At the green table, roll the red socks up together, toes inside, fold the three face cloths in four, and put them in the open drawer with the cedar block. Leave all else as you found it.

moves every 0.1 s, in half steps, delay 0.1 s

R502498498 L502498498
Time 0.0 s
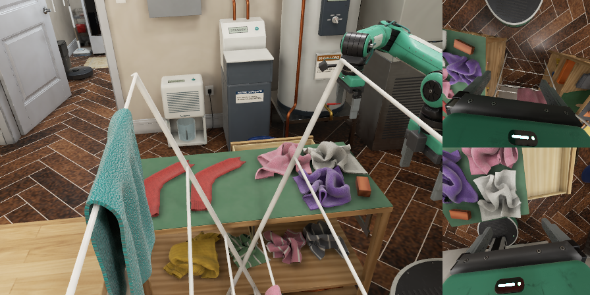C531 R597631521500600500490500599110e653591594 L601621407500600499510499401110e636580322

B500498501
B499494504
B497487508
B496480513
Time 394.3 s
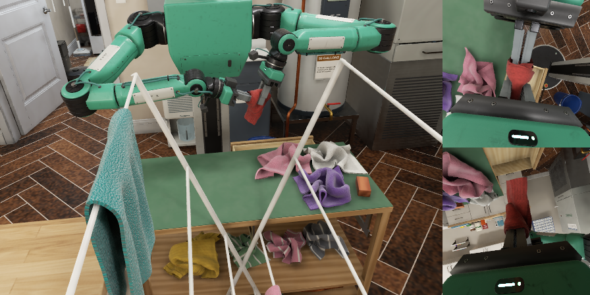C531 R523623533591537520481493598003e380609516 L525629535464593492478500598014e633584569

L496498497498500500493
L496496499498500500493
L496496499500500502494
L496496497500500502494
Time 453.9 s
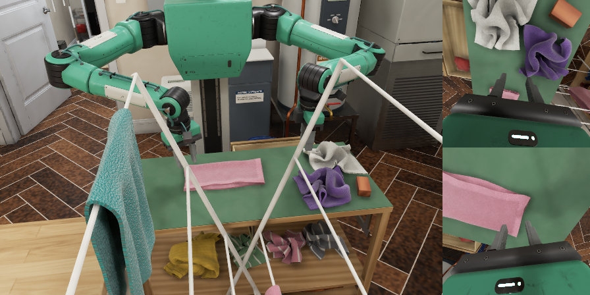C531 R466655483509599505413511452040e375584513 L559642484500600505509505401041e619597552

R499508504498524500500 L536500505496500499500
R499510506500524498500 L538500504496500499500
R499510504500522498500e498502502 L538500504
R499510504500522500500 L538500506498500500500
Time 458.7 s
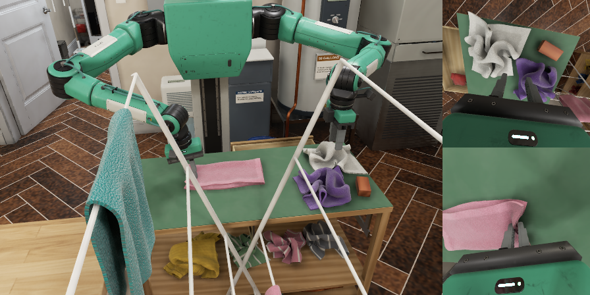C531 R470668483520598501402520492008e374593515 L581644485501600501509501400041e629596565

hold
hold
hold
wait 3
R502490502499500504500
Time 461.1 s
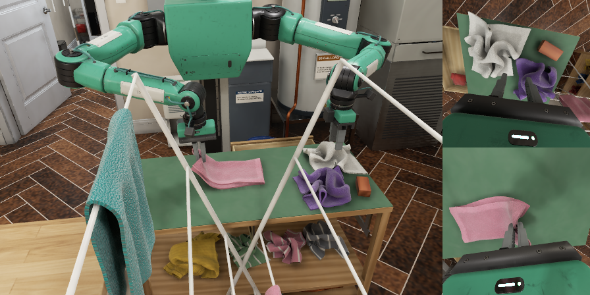C531 R477653483507600500401507491007e384582509 L581644485500600501509501400041e629596564

hold
R498498502
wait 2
R514484503500500508500
R530468504499500516500
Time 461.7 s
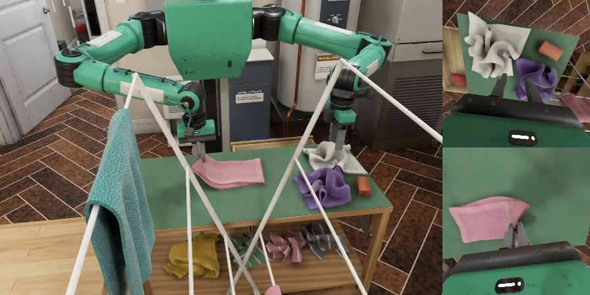C531 R477653483507600500401507492007e386582508 L581644485501600501509501400041e629596565

R540464504498500520500
R540470504498500518500
R536478503497500516500
R532484503497500516500
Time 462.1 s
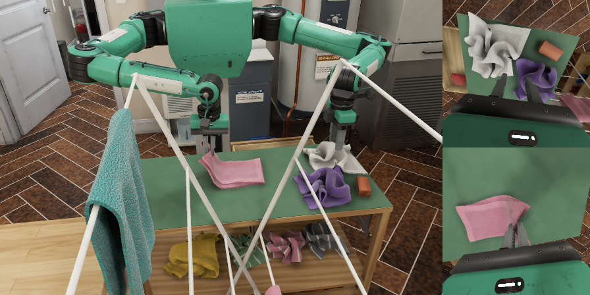C531 R486646484493600499401493491007e401576504 L581644485500600501509501400041e629596564

R534490505499502516500
R534496505499500516500
R534500503497500516500
R534502503497500514500
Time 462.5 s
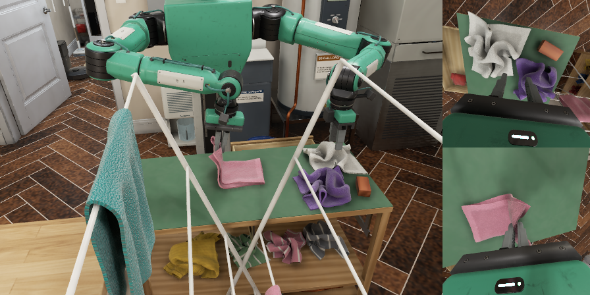C531 R494645485481598498402481492007e415575503 L581644485501600501509501400041e629596564

R532506504497500514500
R530510504497500514500e565502501
R532514504498500512500e565504503
R532518504500500512500e566510505
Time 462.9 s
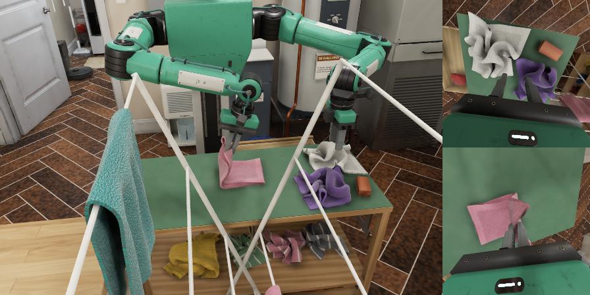C531 R501647485471596497405471492007e429575503 L581644485501600501509501400041e629595564

R532526504500500512500 L497498504
R530526504498500510500
R516516503
R504504503500500502500
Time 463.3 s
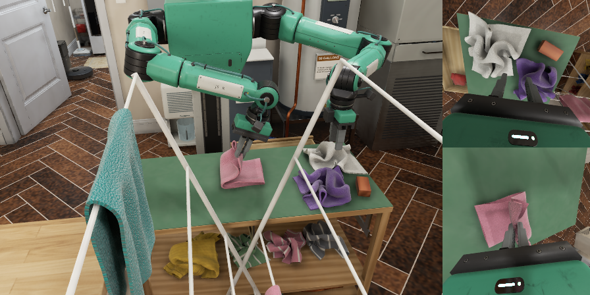C531 R508653486463593497407463492007e439578504 L581644485500600501509501400041e629595565

R498498502
hold
hold
R498498502
R504500503500500502500
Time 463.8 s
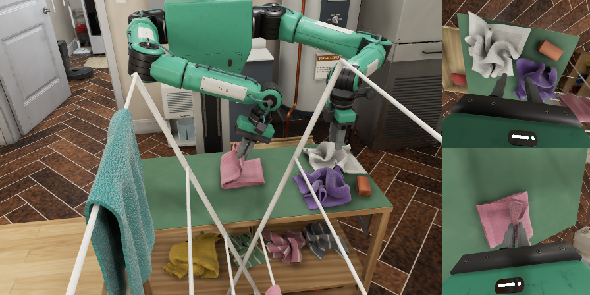C531 R509653486463593497407463492007e440578505 L581644485500600501509501400041e629595565

R514506503499500504500
R522510504499500506500
R523510507498500508500
R521512506498500508500
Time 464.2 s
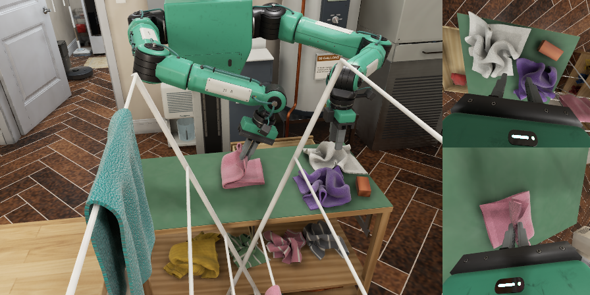C531 R512655486460592497409460492007e446580506 L581644485501600501509501400041e629595565

R517514506499500506500
R513514505499500504500
R513514505499500504500
R513516505499500504500
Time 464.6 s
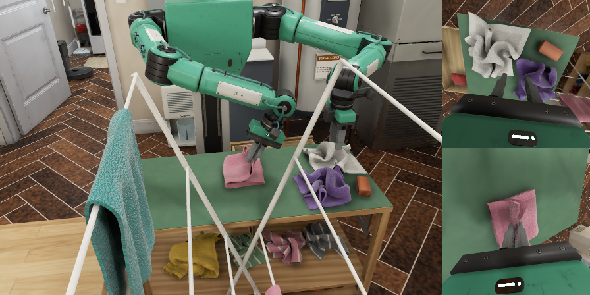C531 R516658487456590496411456493007e453583508 L581644485501600501509501400041e629595564

R511518504499500504500
R507514504
hold
hold
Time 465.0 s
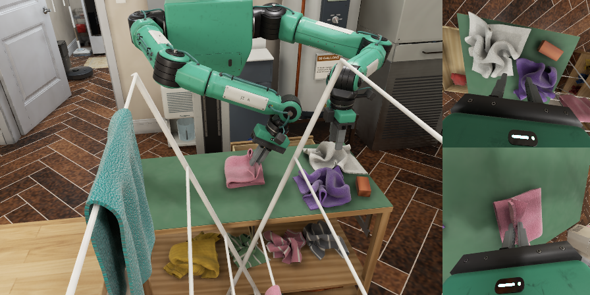C531 R519662488454589496412454493007e457586510 L581644485500600501509501400041e629595564

R496498501
hold
hold
hold
R500498502500500498504
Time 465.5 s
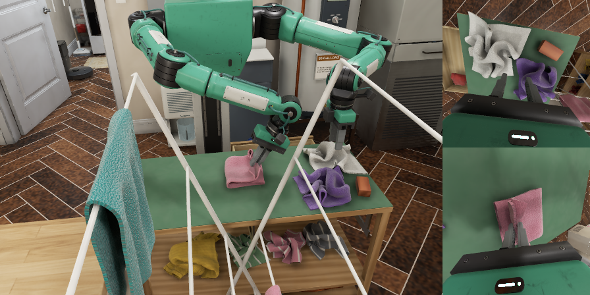C531 R519662488454589496412454493007e456586510 L581644485500600501509501400041e629595564

hold
R498496502499500496507
R500496502499500494500
R502496502499500494510
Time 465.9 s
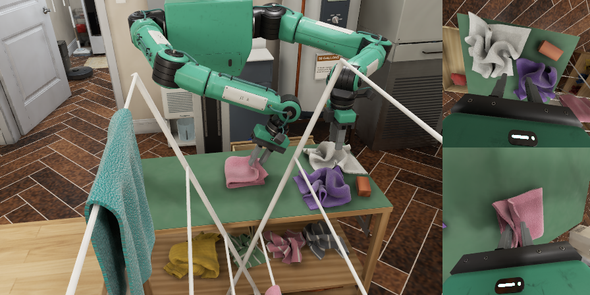C531 R519662488457590496410457493019e455585509 L581644485500600501509501400041e629595564

R504496503502500492500
R504496503502500490509
R504496503500500490500e491496496
R504496503500500490507
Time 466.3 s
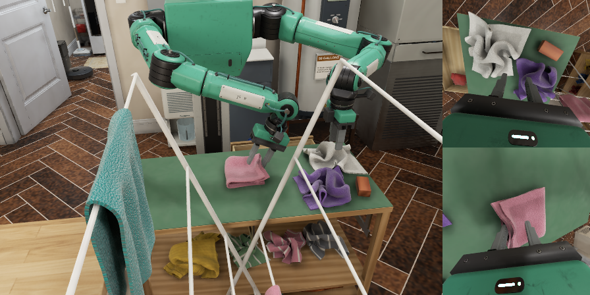C531 R521661488463593496408463493038e452585508 L581644485500600501509501400041e629596564

R504494503500500490500
R504494503502500490504
R502494502502500490500
R500494502500500490503
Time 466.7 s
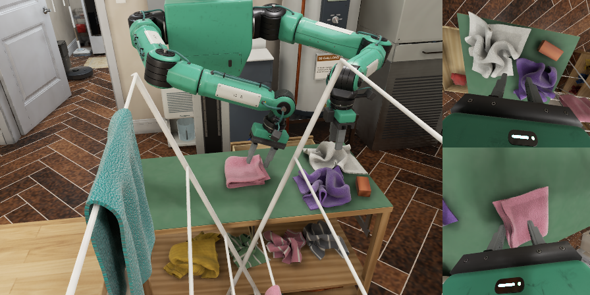C531 R522660488470595497405469492049e449584507 L581644485500600501509501400041e629596564

R499490504500500492500
R497486504502500492503
R498484502502500492500
R496480501500500492500
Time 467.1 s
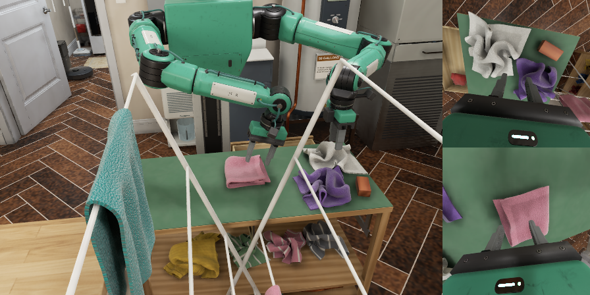C531 R522658488476597498403475492055e445584506 L581644485500600501509501400041e629596564

R496478501500500492500
R493476503500500490504
R493476503502500490500
R493474503502500492500e482484496
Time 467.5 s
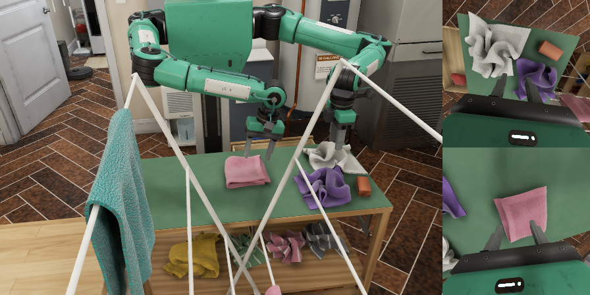C531 R521653488482598498402482492059e440582505 L581644485500600501509501400041e629596564

R493472503502500492500
R494478501499500494500
R496490501
hold
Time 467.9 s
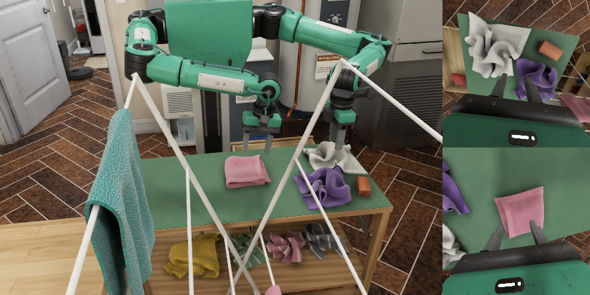C531 R520649488486599498401486492059e436579504 L581644485501600501509501400041e629595565

hold
R479500502502500492500
R461500502503500484500
R455502501502500482500
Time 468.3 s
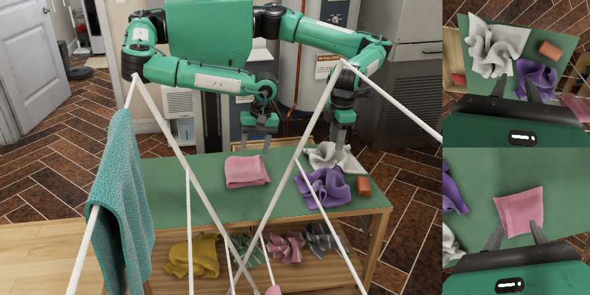C531 R516649488492600499401492492059e429580503 L581644485500600501509501400041e629595565

R461506502502500482497
R465508503501500484497
R467508501501498486500
R471508502502498488500
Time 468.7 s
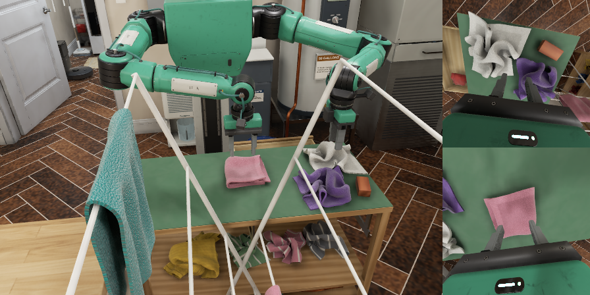C531 R509651488504600500400504491056e415583503 L581644485500600501509501400041e629595565

R473510503502500488500
R477510501500500490500
R482512500500500492500
R485518501502500492500
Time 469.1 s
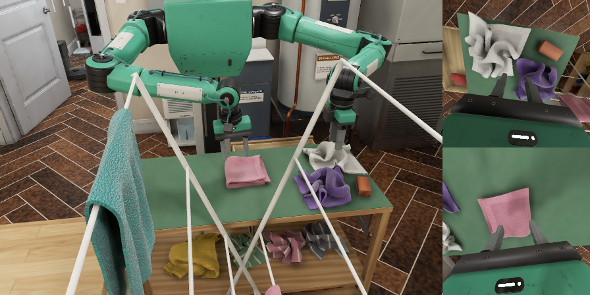C531 R504653487512599500401512491056e406586504 L581644485500600501509501400041e629595565

R485524501502500492497
R485526501502500492500e481516504
R487528501501500494500
R493526503
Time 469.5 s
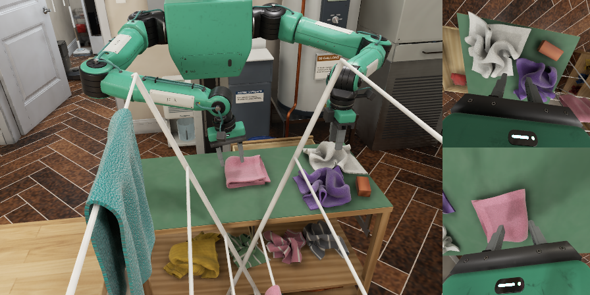C531 R501659487517599501402517492053e402590505 L581644485500600501509501400041e629596565

R496524501498500498500
R498524502
R498522502
R498520502
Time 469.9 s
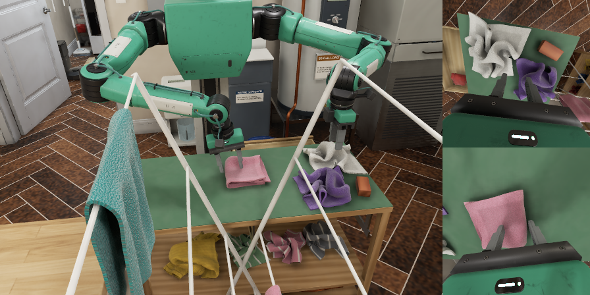C531 R501665487518598501402518492053e401593505 L581644485500600501509501400041e629596565

R498520502
hold
R498502502
hold
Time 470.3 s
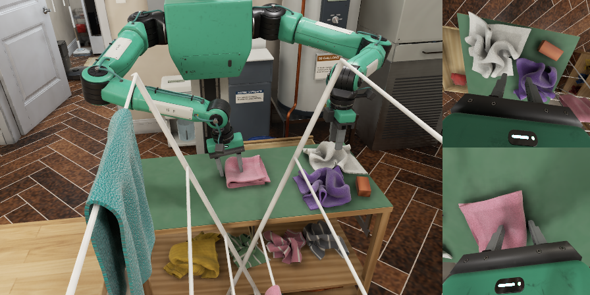C531 R501668487518598501402518492053e401595506 L581644485501600501509501400041e629596565

hold
R502500502500500500496
R504500503500500498491
R504500503
R502500502501500496494
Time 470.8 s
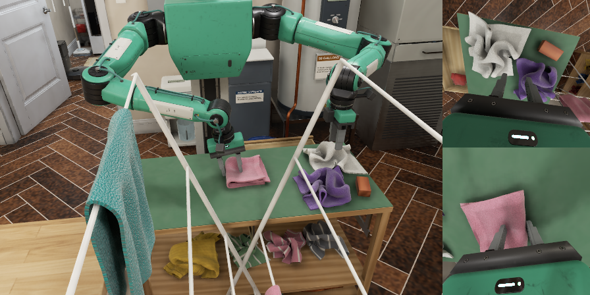C531 R502668487519598501402519492044e402595506 L581644485500600501509501400041e629596565

R504500503501500496500
R504500503501500496495
R505500503501500494500
R504502503501500494495
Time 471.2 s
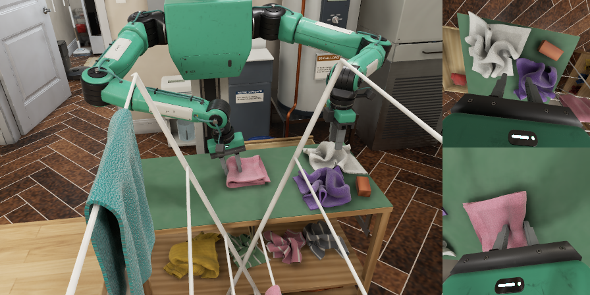C531 R503667487522597501403522492033e401596506 L581644485500600501509501400041e629596565

R505500503499500494500
R505500503499500494496
R505500503502500492500
R504500503502500492496
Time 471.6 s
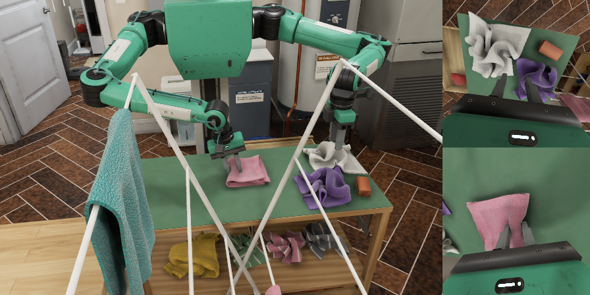C531 R504667487527596502404527492025e399598507 L581644485500600501509501400041e629596565

R505500503501500494500
R504500503501500496500
hold
R501500504
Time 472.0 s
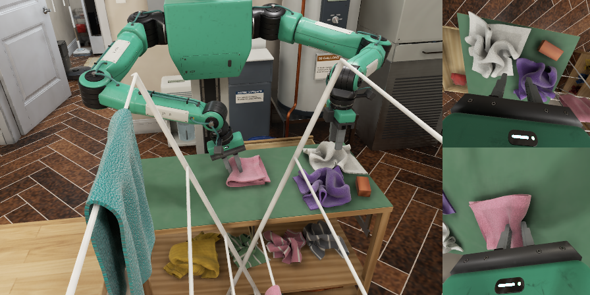C531 R505667487531595502405531492021e398599507 L580644485501600501509501400041e629596565

hold
hold
R501500504500500498490
hold
R502500502
